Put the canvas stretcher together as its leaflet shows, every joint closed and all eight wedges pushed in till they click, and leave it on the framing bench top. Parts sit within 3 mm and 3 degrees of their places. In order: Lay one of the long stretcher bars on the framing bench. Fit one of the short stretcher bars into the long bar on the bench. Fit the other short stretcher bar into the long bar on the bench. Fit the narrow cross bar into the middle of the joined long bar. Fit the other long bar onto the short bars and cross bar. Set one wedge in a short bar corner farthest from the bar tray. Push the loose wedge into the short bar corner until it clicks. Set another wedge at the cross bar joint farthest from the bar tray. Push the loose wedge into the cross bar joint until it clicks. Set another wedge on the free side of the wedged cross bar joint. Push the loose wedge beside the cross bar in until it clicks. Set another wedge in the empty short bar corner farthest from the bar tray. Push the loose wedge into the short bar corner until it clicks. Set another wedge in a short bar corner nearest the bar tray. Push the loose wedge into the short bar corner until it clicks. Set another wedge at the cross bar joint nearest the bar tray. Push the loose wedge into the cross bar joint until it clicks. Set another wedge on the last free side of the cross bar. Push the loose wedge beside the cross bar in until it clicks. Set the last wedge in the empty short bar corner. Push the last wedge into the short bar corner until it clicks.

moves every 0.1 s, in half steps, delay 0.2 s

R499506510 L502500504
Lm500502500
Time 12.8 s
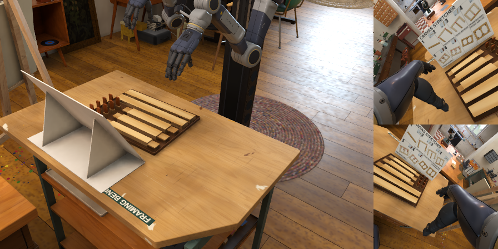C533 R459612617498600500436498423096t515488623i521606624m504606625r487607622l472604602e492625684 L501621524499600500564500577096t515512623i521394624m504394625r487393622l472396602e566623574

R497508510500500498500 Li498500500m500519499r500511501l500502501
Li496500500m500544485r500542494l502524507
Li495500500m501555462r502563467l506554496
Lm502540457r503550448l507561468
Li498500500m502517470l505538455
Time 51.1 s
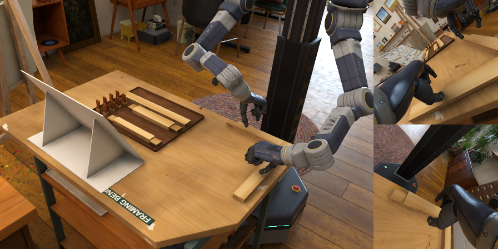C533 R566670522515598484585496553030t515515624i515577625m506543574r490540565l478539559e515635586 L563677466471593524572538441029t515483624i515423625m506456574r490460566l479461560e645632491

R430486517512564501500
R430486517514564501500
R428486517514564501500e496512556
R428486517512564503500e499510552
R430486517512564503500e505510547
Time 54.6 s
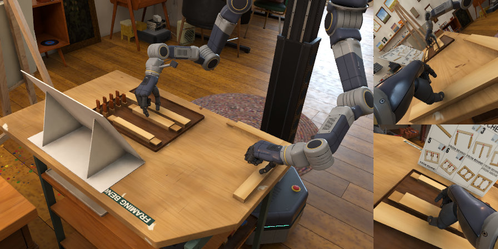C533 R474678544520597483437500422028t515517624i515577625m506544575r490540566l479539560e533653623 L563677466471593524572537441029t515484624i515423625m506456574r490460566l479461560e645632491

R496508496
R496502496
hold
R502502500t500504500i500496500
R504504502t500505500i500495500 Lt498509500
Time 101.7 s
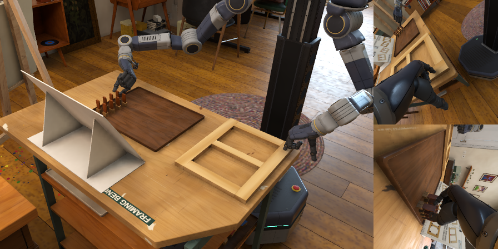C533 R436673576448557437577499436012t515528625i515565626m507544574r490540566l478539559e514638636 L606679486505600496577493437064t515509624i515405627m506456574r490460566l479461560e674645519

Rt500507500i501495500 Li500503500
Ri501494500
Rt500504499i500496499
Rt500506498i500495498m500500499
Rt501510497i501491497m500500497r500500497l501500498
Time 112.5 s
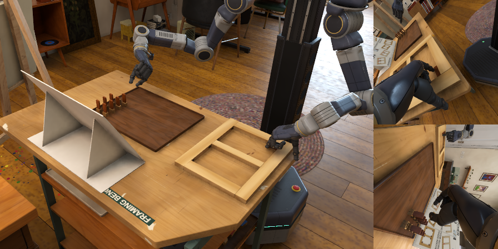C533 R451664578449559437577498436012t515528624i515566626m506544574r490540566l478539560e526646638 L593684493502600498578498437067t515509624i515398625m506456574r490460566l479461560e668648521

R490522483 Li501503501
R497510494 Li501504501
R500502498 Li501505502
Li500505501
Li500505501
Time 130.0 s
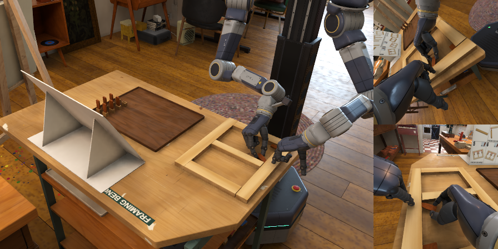C533 R572684488520585452409498459005t515533624i515561625m507545563r489543556l478542551e547653591 L591679467500599489578493438063t515509624i515406626m506456574r490460566l478461560e666638503

R502500502t500499500i500501500
Rt500498500i500502500
R502498502t500497500i500503500
hold
R500492502i500502500m500500501r500500501l500500501
R495462508m500499505r500498503l501498503
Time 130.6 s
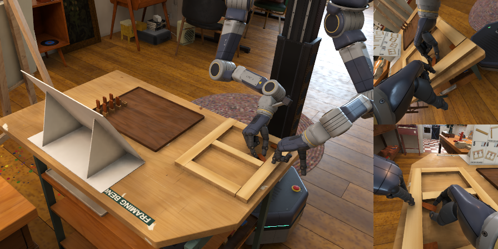C533 R573684488520585452409498459010t515529624i515564625m507545563r489543556l478542551e547653591 L591679467500599489578493438063t515509624i515406626m506456574r490460566l478461560e666638503

R487430513500500502500m500499504r500499503l501497504 L502502500
R467426527501492510500m500499507r500498506l500499504 L502492504
R444442541504482519500t500499500r500500504l500500503 L500480516498500498500
R418468558505472529500m499501504r500500504l500500503 L492480556502500502500i500496500
R403484571504466537500m499501503r500500502 L487492591505500507500i499488498
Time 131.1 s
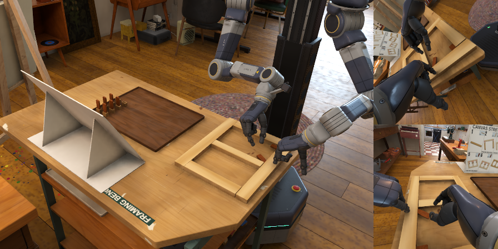C533 R565670493517587454412492453010t515529624i515566625m507543570r490541562l478540556e546654595 L591677468501599488578492438060t515509624i516412627m506456574r490460566l478461560e666638503

R400492575504464539500m500500502r500500502l501500502 L488510583505500507500i499488498
R405492571504466539500m500500502 L493524554504500504500i499492498
R407494565504466539500m500500502r500500501l501500501 L494530523
R409496563506468537500r500499501 L492530503
R407496563506468537500l500499501 L489526491
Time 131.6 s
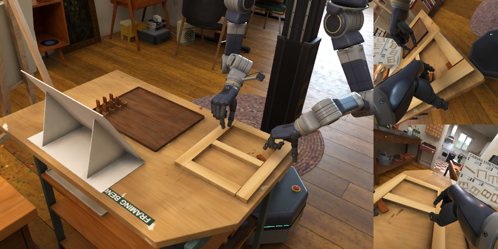C533 R538667512500592461438469428011t514528624i516566625m506544573r490541565l479540559e566658623 L588681485496600492579498438068t515509624i515398625m506456574r490460566l478461560e666646515

R409496565504468537500 L483514484e494490477
R409496567504468537500 L480502482
R407496569506466539500 L480498480
R403496569506464539500 L480498480
R398496572506462541500 L485498486
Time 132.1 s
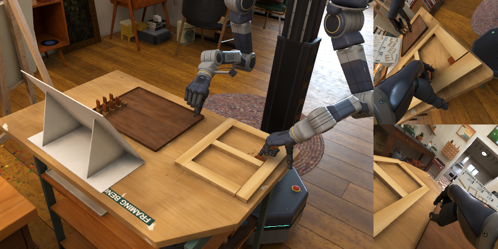C533 R512666529480590462475458413011t514528624i516566625m506544574r490540566l478539560e576656625 L584684480497600492578498438068t515509624i515397625m506456574r490460566l478461560e664644510

R396494576506462543500 L494498495
R394492578506460543500 L500498500
R392492578506460543500
R390494578506462543500
R390496578508462543500
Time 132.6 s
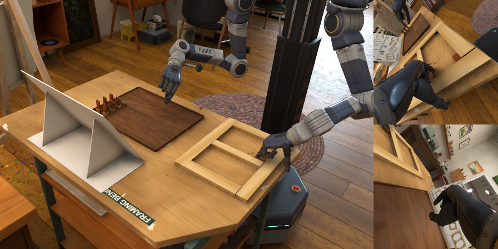C533 R483664549461581456523462410011t514528624i516566625m506544574r490540566l478539560e561658615 L582684478496600492578498438068t515509624i515397625m506456574r490460566l478461560e662643508

R392496580508462541500
R392496580508462541500e379468508
R390496580508462543500
R392496580508462543500
R408506555507470533500
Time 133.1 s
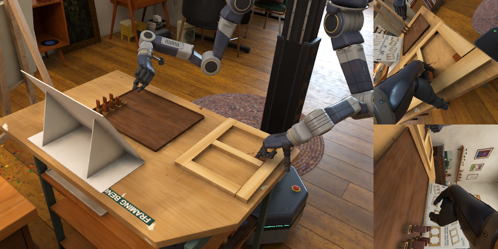C533 R452662570450565443565485425011t514528624i516566625m506544574r490540566l478539560e529651614 L582684478496600492578498438068t515509624i515397625m506456574r490460566l478461560e663643508

R431520525504480522500
R454532497503490512500
R472536479 L502500500
R486528479
R493514489
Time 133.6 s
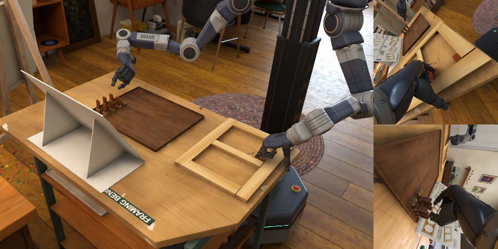C533 R434668575449557436578500437011t514528624i516566625m506544574r490540566l478539560e512640617 L582684478496600492578498438067t515509624i515398625m506456574r490460566l478461560e663643508

R498504498
hold
R502500500
hold
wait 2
R504498500 Li499499500
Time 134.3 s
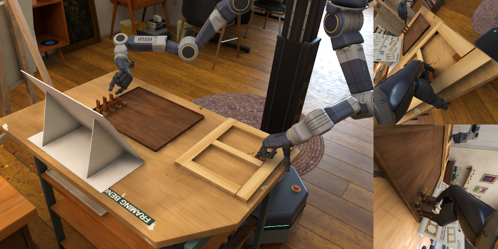C533 R432670573448557436578500437011t514528624i516566625m506544574r490540566l478539560e511639617 L582684478496600492578498438067t515509624i515398625m506456574r490460566l478461560e663643508

hold
hold
L502474500
R502498500 L504454502
L509468513
L514500521i500499500
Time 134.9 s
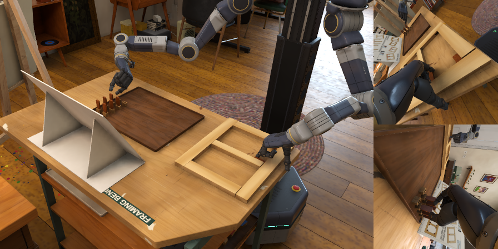C533 R433670573448557436578500437011t514528624i516566625m506544574r490540566l478539560e511640617 L582680478496600492578498438067t515509624i515399625m506456574r490460566l478461560e663642507

L511526515i501499500
L502536502
R502498500 L493528487
L490510481
hold
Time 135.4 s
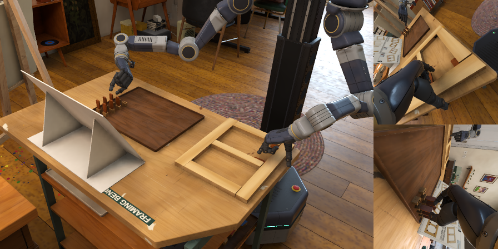C533 R433670573448557436578500437011t514528624i516566625m506544574r490540566l478539560e511640617 L583684481496600492578498438067t515509624i515398625m506456574r490460566l478461560e663644510

L500498496
hold
Li499500500
hold
hold
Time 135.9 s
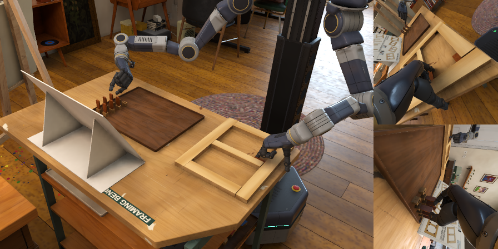C533 R433670573448557436578500437011t514528624i516566625m506544574r490540566l478539560e511640617 L582684478496600492578498438067t515509624i515398625m506456574r490460566l478461560e662643508

L502474502
L504454502e506486482
L511466509e513492495
L521496516
L515524512
L502538502
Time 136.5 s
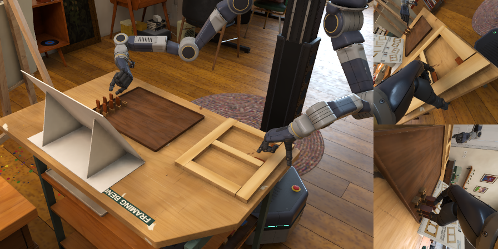C533 R433670573448557436578500437011t514528624i516566625m506544574r490540566l478539560e511640617 L583678479496600492578498438067t515509624i515398625m506456574r490460566l478461560e664643508

L491530491
L485510486
L489500491
L496498498
hold
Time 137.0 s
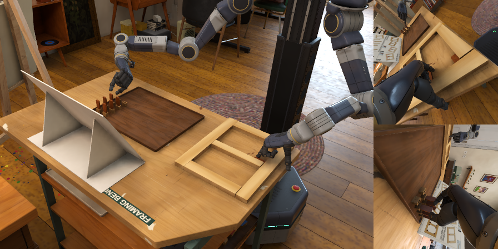C533 R433670573448557436578500437011t514528624i516566625m506544574r490540566l478539560e511640617 L582684478497600492578498438067t515509624i515398625m506456574r490460566l478461560e662643508

hold
Li500499500
hold
L502500502
R498504496498502498500 L499498510
R493510489496504496500 L496498518
R489512487 L484500521
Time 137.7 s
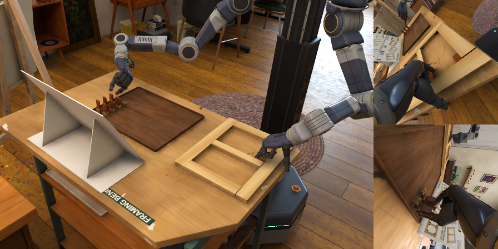C533 R432670573448557436577499437011t514528624i516566625m506544574r490540566l478539560e511639617 L581684479496600492578498438067t515509624i515398625m506456574r490460566l478461560e662643508

R491510487 L473500513
R495508491 L474500497
R498504496t501503500i500496500 L483500484498500500500t500494500i499504500
R500498498i500495500 L495500485t500486500i499511500
Rt500503501i500495500 L503498492t500496501i500510500
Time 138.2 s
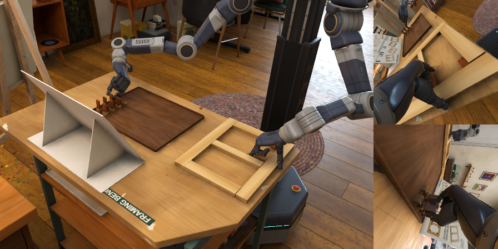C533 R430673570449558436577497436011t515529624i516565625m506544574r490540566l478539560e509637616 L576684480497600492578497438065t515508624i515400626m506456574r490460566l478461560e659643506

R502496502498500500500t500503501i500496500 L507498495t500500501i501502500
R502498502t500501500i500498500 L507500495t500492501i501501501m500500499r500500499l501500499
Rt501505498i501494498m500500499r500500499l501501499 L504500496502500502500t501471499i501519501m500500497r500500497l501500497
Rt501509497i502490497m500500497r500500497l501500497 Lt502458494i502536497
Rt501511496i502489496l501500497 L504500502502500502500t502462493i502536496m500500497r500500497l500500497
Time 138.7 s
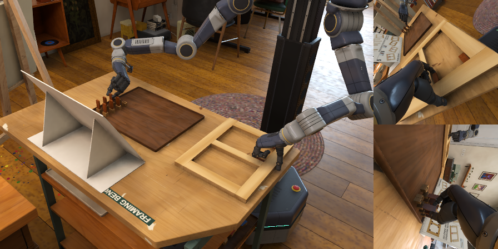C533 R430673570449557436577497436006t515531625i516561626m506544574r490540566l478539560e509637616 L576684478496600492578498438045t515494626i515410627m506456573r490460565l479460558e659642505

Rt501512497i502489497m500500497r500500497l501500497 L504498502502500502500t502464492i503537494m500500497r500500497l500500498
Ri501489496m500500497r500500497l501501497 L502498500m500500497r500500497l500500498
Rm500500497 Li504537494m500500497r500500497l501499498
Rm500500497r500500497l500500498 Li503536494m500500497r500500497l501499498
Rm500500497r500501497l500500498 Lt502473496i502528497l500500499
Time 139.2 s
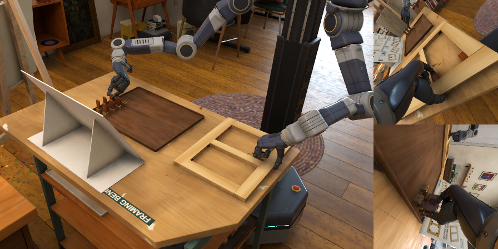C533 R430673570449557436577497436005t515532624i516560625m506544569r490540561l479540555e509637616 L576684478495600493578500438041t515490625i515412627m506456568r490460560l479460554e659643506

Lt500491499i500509500m500500501r500500501
Ri502489497m500500497r500501498l500501498 Lt500501500i500499500m500500502l500501501
Lt500502500i500498500
Rm500500497r500501498 Lt500503500i500497500l500500501
Lt500503500i500496501
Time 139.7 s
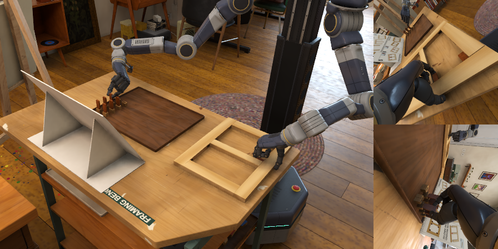C533 R430673570449557436577497436005t515532624i516560626m506544565r490541558l478541552e509637616 L576684478495600493578500438045t515493625i515410626m506456568r491460560l479461554e659643506

Rm500501498r500501499l500501499 Lt500516499i500489498m500500503r500500502l500500502
Lt500515499i500489498m500500504l501501502
Li500493498m500500504r500500502l501501503
Li500499500m500500503r500500502
Li500501500m500500502r500500502l500500502
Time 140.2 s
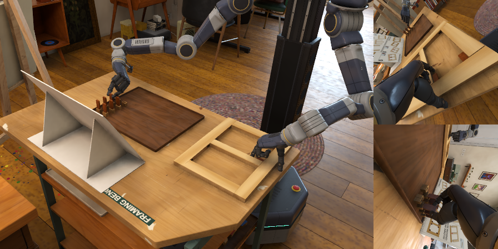C533 R430673570449557436577497436006t515532624i516560626m506545563r490542556l478542551e509637616 L576684478495600493578500438067t515509624i515397625m506456572r491460562l479461557e659643506

Lr500500502
Lr500500502l500500501
L500500502i500497499l500500501
hold
Lr499500501
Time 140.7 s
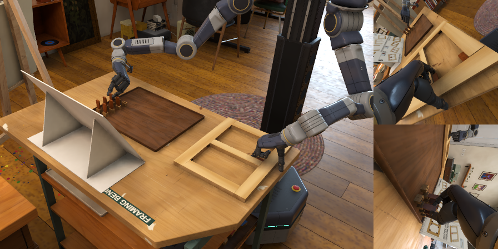C533 R430673570449557436577497436006t515532624i516560626m506545563r490542556l478542551e509637616 L576684478495600493578500438065t515509624i515402626m506456574r491460565l479461559e659643506

L502498502
hold
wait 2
R502460500 L502472496e504486484
R504424498 L505448486498500500500
R511414493502502496500 L514454461494500499500
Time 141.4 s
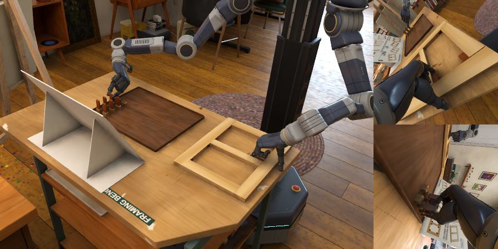C533 R430670570449557436576497436006t515532624i516560626m506545563r490542556l478542551e509637616 L576682478495600493578500438066t515509624i515401626m506456574r490460566l479461559e659642505

R524428482503504492500 L520474438492500497500
R555458453508510483500 L522486422490500497500
R586490426511516471500 L522492422490500497500
R601504414514518465500 L517508445492500497500
R603506414514520463500 L511524475
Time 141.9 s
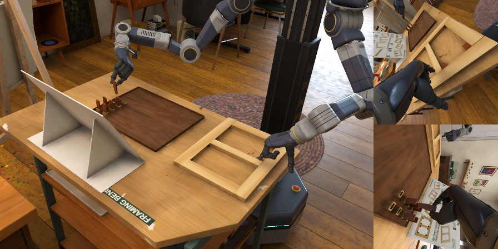C533 R441656560452567444571491430006t515532624i516560626m506545563r490542556l478542551e516643611 L581675461497599486578493438066t515509624i515401626m506456574r490460566l479461559e659634496

R603508414514520463500 L505526492
R601510416512520463500 L502518500498500500500
R601510414512520463500
R601508414514520463500 Li500496499
R601508414514520463500
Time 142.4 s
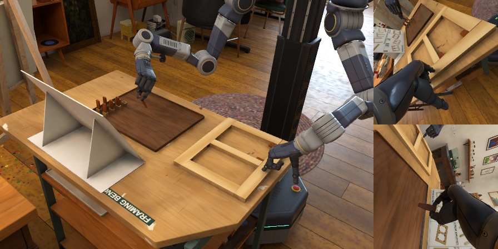C533 R470660537470587462551481416005t515532624i516560626m506545563r490542556l478542551e531651604 L582679458498599484578492438066t515509624i515401626m506456574r490460566l479461559e658634496

R601510414514520463500 Li500495498
R599510415514520463500
R599510415514520463500 Li500497499
R599510415514520463500 L500500502
R599512415514520463500
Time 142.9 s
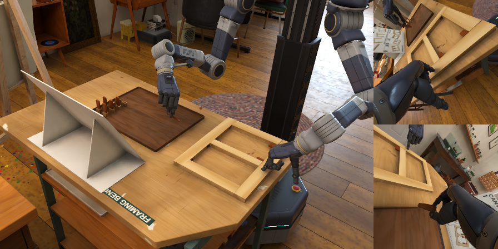C533 R498663514497598478527480406005t515532624i516560626m506545563r490542556l478542551e537652597 L582679458498599484578492438067t515509624i515399625m506456574r490460566l479461559e658635496

R599512415514520463500 Li501497499
R599510415512520463500
R599512415512520463500
R599512417514520463500
R597512417514522463500 Li500498499
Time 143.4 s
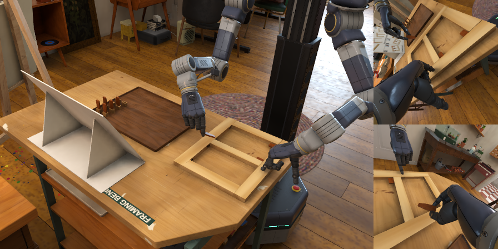C533 R527667491528596490503488401005t515532624i516560626m506545563r490542556l478542551e540649587 L582680457498599484578492438068t515509624i515397625m506456574r490460566l479461559e658635496

R594514419512522465500
R579524435509516471500
R556538457506512479500
R530552483
R510558501
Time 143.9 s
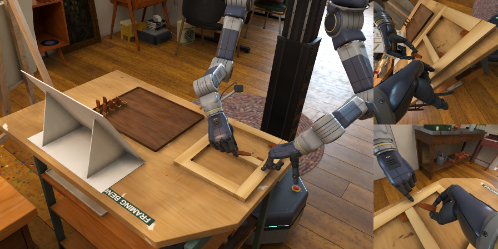C533 R551673472552585494486502401005t515532624i516560626m506545563r490542556l478542551e544645575 L582680457498599484578492438067t515509624i515398625m506456574r490460566l479461559e658635496

R501546508500502500500
R499528506
R498512504
hold
hold
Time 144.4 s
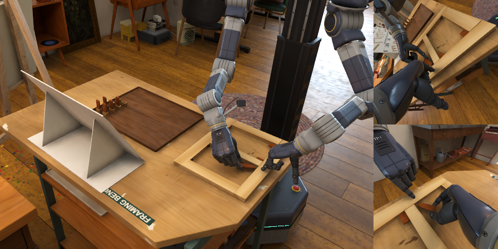C533 R552683472553584494485502401005t515532624i516560626m506545563r490542556l478542551e546646577 L582680458498599484578492438067t515509624i515398625m506456574r490460566l479461559e658635496

R500498502
Li501496498
hold
Li501495498
hold
Li500495497
hold
Li500495497
R498498504
hold
Li501494497
hold
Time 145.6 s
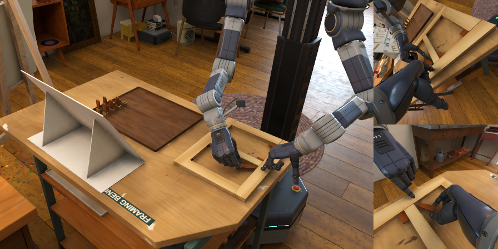C533 R552683472553584494485502401005t515532624i516560626m506545563r490542556l478542551e546646577 L582680457498599484578492438068t515509624i515396624m506456574r490460566l479461559e658635496

Li500494497
R502500500502500500500
R508504499506502499500
R512504497506502499500
R512502497 Li500496498
R508500497
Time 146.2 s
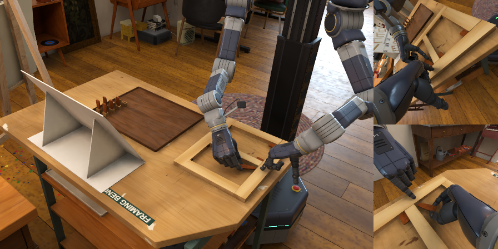C533 R553684472554584496484506401005t515532624i516560626m506545563r490542556l478542551e546645576 L582680457498599484578492438069t515509624i515394624m506456574r490460566l479461559e658635496

R504500500
hold
Li500497498
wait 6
R506500501
R512500499502498502500 Li501497498
R512500497
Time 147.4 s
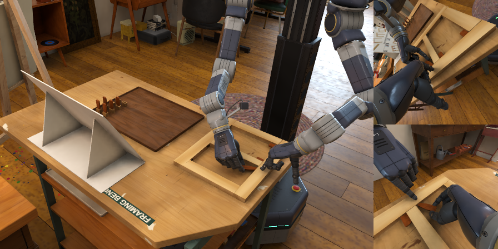C533 R554684471554584496484506402005t515532624i516560626m506545563r490542556l478542551e547645575 L582680457498599484578492438069t515509624i515395624m506456574r490460566l479461559e658635496

R510500499
R506500501
Rt501509498i501492498r500501500 Li500497498
R500500500t500503499i500497499 Li500497498
Rt500499500i500501500r500499500 Li500497498
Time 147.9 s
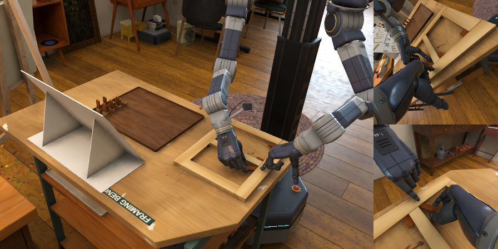C533 R557684470553585497484506401006t515532624i516559626m506545563r490542556l478542551e547645574 L582680457498599484578492438069t515509624i515395624m506456574r490460566l479461559e658635496

Rt500498500i500503500r500499500 Li500497498
Rt500498500i499504500 Li500497498
Rt500497500i499505500 Li500497498
R498494502i499505500 Li500497498
R496470504t501500500i500505501
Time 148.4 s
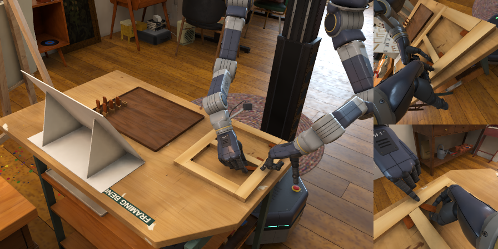C533 R557684470553585497485506401010t515528625i516561625m506545563r490542556l478542551e547644574 L582680458498599484578492438069t515509624i515395624m506456574r490460566l479461559e658635496

R491442507i500504501m500500501r500500501l500500501 L500498502
R480430518498498504500t500501500i500501500m500499505r500500503l500499504 L496486502i500497498
R467432533495494510500m500499506r500499504l500499503 L484476500500500500500
R444452557492486521500m500499504r500499507l501498505 L444478498504500504500i500499499e465478472
R422474579489480531500m500498505l500500503 L410492497505500509500i500501500e439476466
